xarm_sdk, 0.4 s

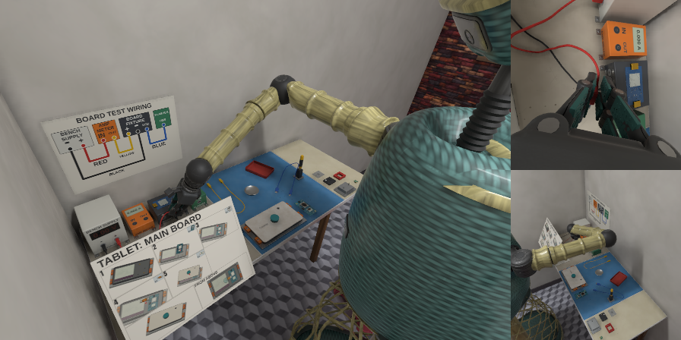R 773 -153 117, 47 4 -88, 50 -84 23, 11. Base. Camera 327 486 853, 18 -79 -59, -97 -25 4
arm.set_servo_cartesian([773.2, -153.0, 116.8, 165.4, -24.5, 36.9])
arm.set_gripper_position(82)
base.move(0.0, 0.0, 0.0)

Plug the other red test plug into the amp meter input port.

arm.set_servo_cartesian([826.3, -127.2, 140.2, 162.4, -45.3, 20.0])
arm.set_gripper_position(1)
base.move(-0.1, 0.0, 0.0)
